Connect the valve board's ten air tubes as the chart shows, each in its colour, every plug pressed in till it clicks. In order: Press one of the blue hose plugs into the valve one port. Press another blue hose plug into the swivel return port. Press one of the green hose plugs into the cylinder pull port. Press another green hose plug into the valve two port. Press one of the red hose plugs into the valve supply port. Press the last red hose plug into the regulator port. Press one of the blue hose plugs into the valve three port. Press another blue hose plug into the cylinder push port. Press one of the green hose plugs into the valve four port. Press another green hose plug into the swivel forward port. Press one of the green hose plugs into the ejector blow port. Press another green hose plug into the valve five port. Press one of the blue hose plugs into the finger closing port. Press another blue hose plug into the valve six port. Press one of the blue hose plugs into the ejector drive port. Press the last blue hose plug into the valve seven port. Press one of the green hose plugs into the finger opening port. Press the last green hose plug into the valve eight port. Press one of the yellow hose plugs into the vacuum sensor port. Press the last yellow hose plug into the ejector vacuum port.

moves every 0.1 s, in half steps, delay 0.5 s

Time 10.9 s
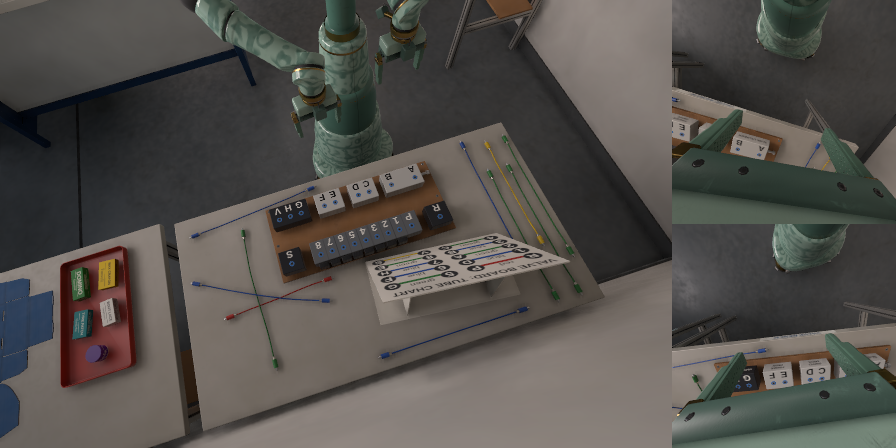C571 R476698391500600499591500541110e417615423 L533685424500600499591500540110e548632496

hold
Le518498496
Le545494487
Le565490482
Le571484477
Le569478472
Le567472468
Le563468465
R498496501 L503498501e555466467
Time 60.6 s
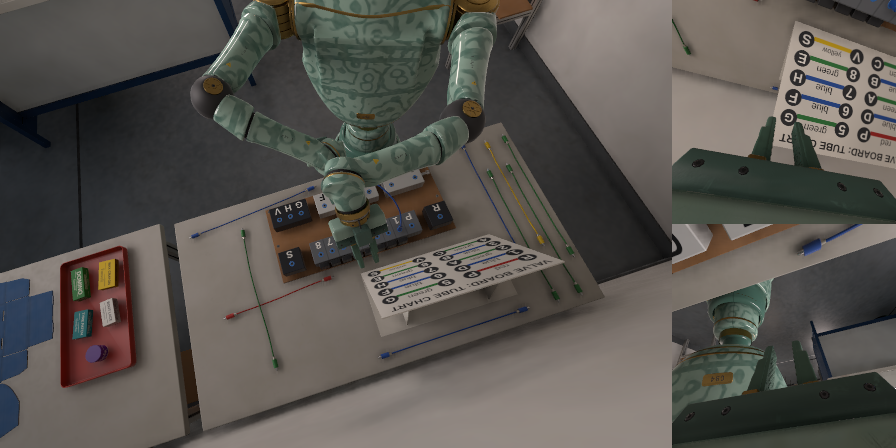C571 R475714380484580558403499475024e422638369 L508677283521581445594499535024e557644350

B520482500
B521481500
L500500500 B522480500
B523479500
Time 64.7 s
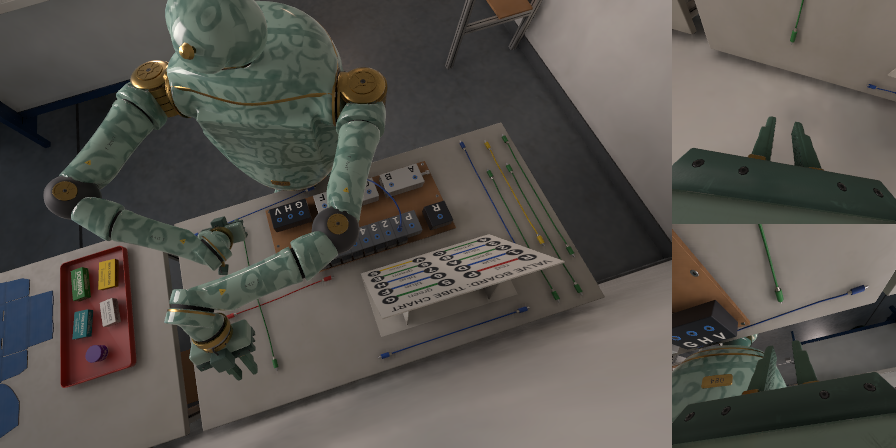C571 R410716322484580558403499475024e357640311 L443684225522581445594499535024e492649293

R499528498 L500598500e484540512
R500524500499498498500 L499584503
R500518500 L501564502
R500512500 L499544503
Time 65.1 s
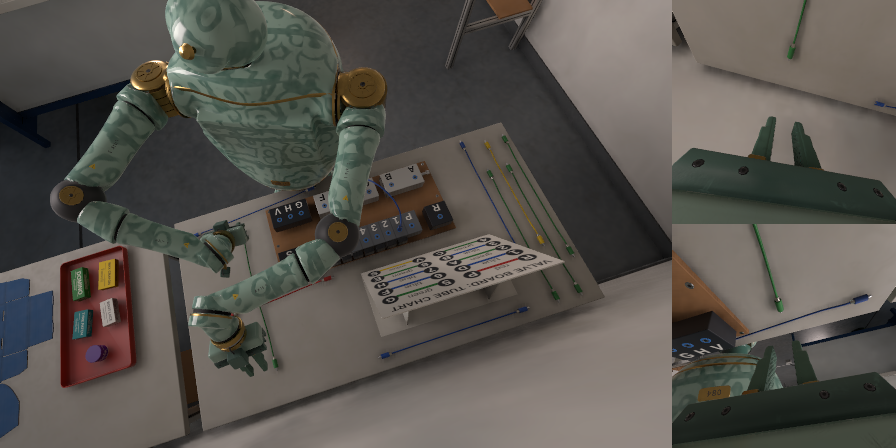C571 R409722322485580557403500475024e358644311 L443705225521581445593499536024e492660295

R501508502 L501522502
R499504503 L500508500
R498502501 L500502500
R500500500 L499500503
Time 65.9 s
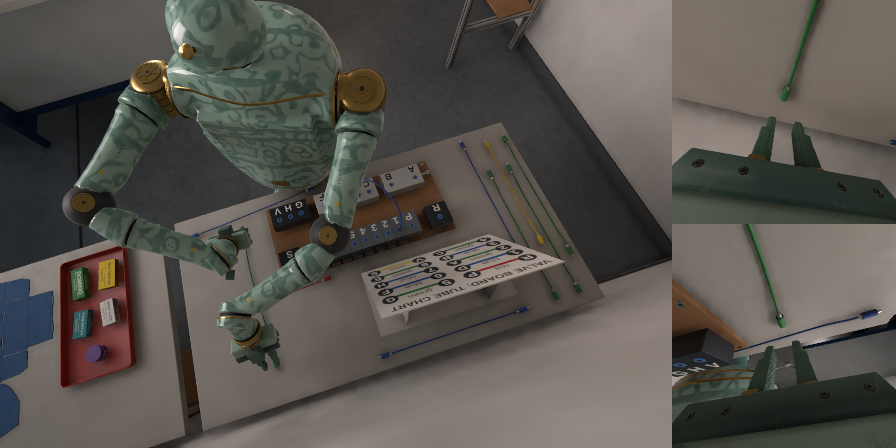C571 R409729321485581557403500474024e359648310 L443729224521581445593500536024e487669298

R499516507 L498514501
R498530510 L496526502500502500500
R496538511 L494534501500504500500
R496540511 L496536500500504500500
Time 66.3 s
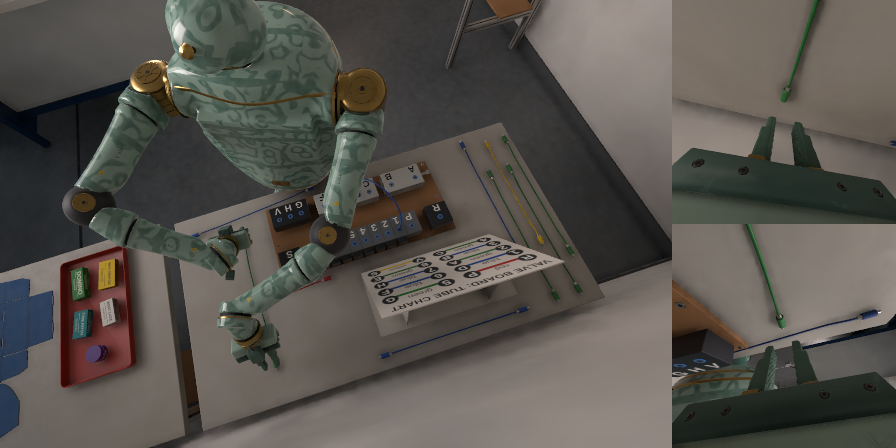C571 R409729321485581557403500474024e359648310 L443730225521581445593500535024e487669298

R499538507498500501500 L496534502498504501500
R500534504 L499532503
R501528502 L500528500
R501520502 L498520501
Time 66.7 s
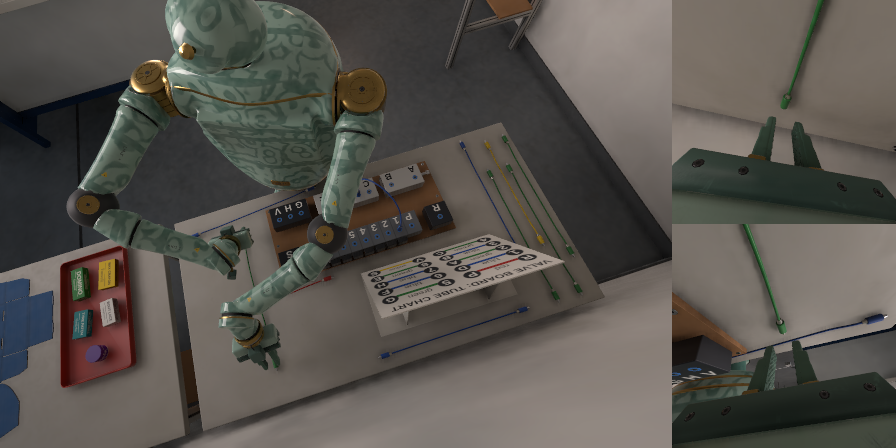C571 R409735323485581557403500474024e359652310 L442735225520581445594500534024e485672300

R498514501 L499512503
L501506502
hold
hold
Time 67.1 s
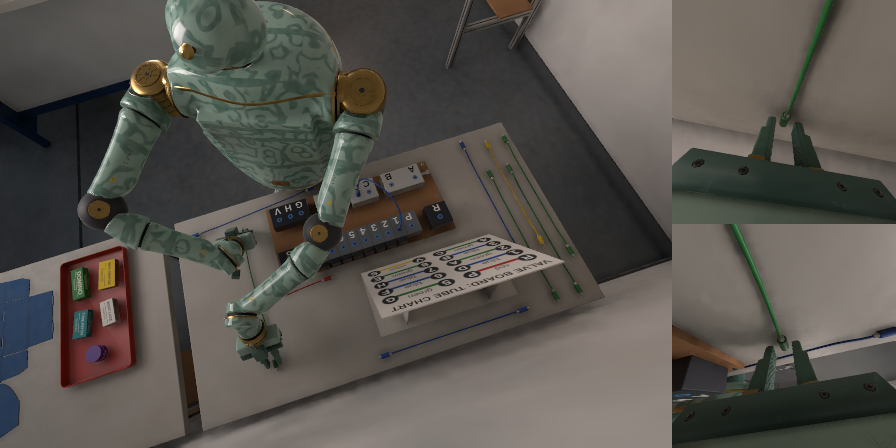C571 R408743323484581557403500474024e361657310 L442742224519581444595500533024e481675302

R500502500498500501476 L500502500503500501476
R500498500 L500500500
hold
R498498501500502500500
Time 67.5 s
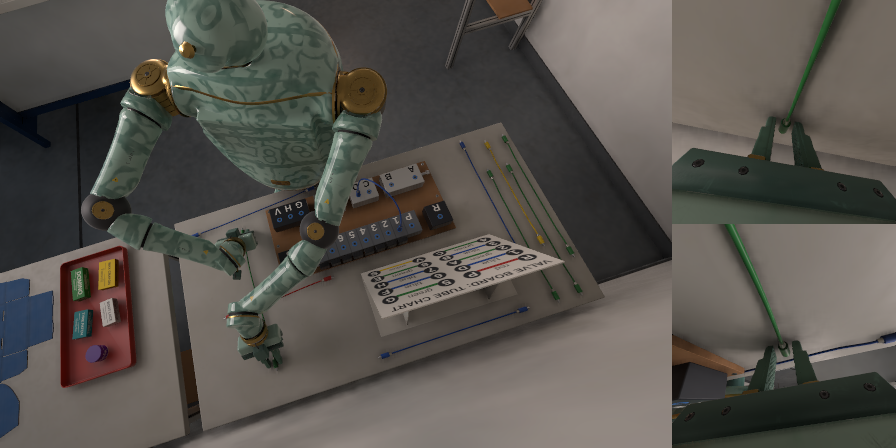C571 R408743324485581557403500474024e361657311 L441743225519580443595500533024e480675303

hold
hold
hold
hold
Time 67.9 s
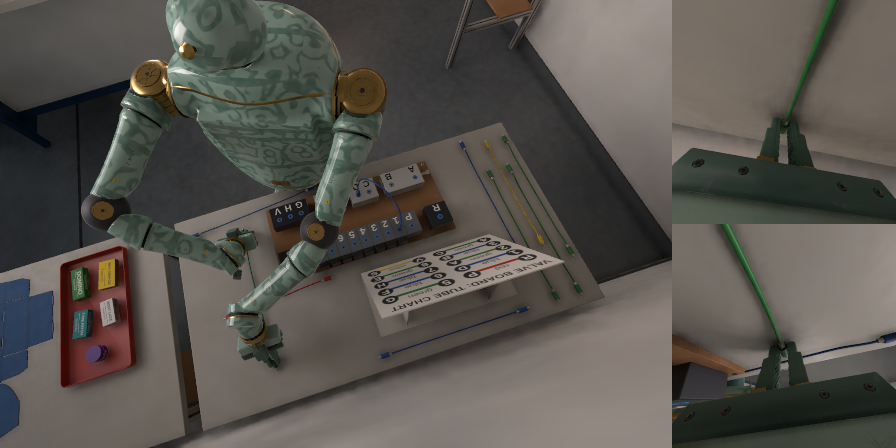C571 R408743323484581556403500474012e361657310 L441743225519581444595500533012e481675303

R500494500 L501494502
R501488497 L500488504
R502478495 L500478504
R504468494499498498500 L497468508
R503452492499496494500 L495452509501498506500e533476480
R504438494498496487500 L497438508504494514500
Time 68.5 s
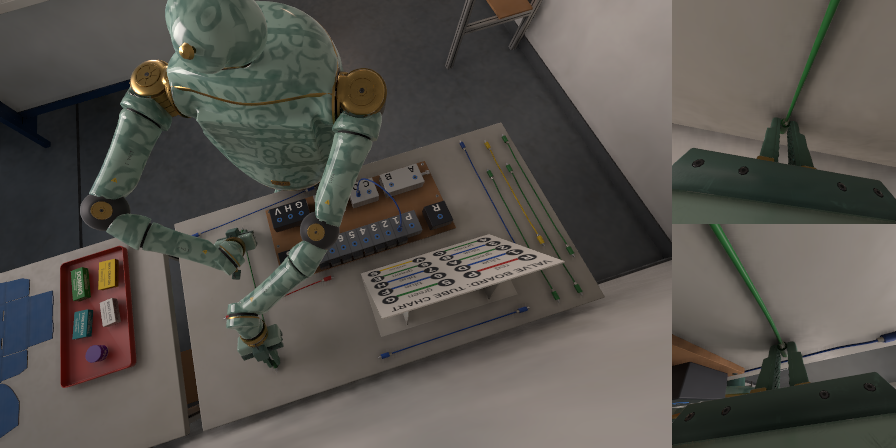C571 R408743323485581557403500475012e360657311 L441743225519581444595500533012e481675303

R505422496496492478500 L499422507506490522500
R506412499494488469500 L502412508507488530500
R507404501492484464500 L507404510508486536500
R508402503490484460500 L513400514512484539500e574462483
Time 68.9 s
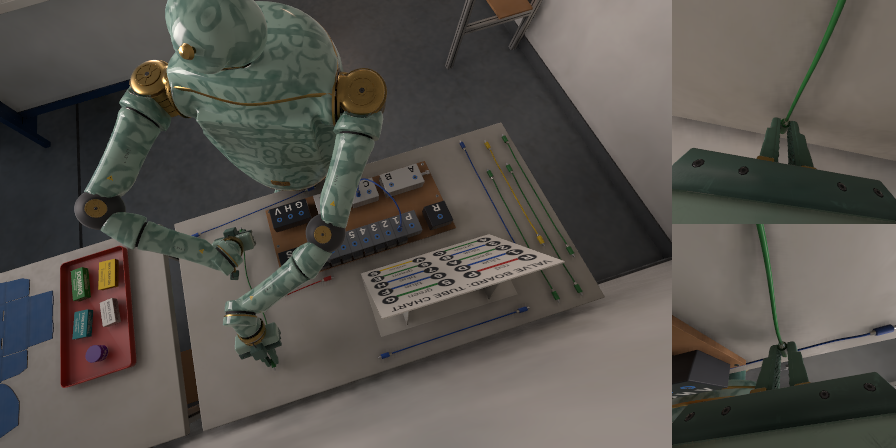C571 R409736322486582556404502473012e359653311 L441736226518581444594502533012e486673300

R509402505487482459500 L519402517514482540500e574462487
R509404505485482459500 L525406519517482541500e574466493
R508408503482480458500 L529408524520480542500
R509412500480478458500 L532412529522480542500
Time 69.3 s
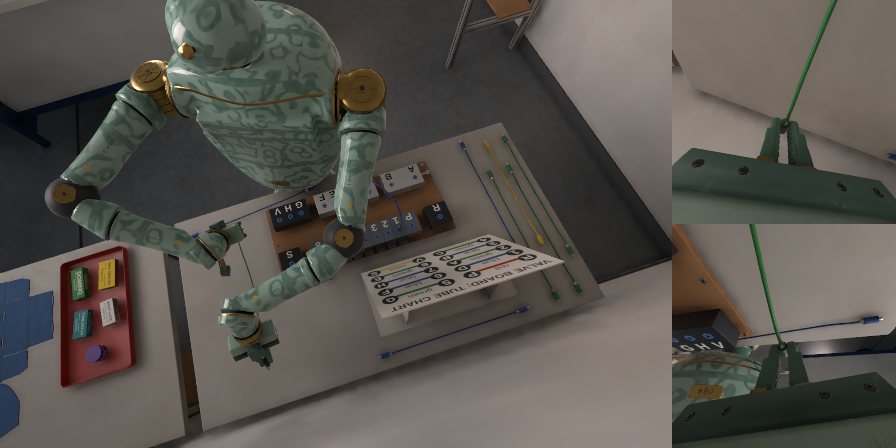C571 R410718321498586551408519465012e348642315 L441718228505586449589519541012e499666295

R510418498476478458500 L534418535525480543500
R511424495473478457500 L537424540527478543500
R511434490470478456500 L539434545531478543500
R509446487469478457500 L540444552535478541500
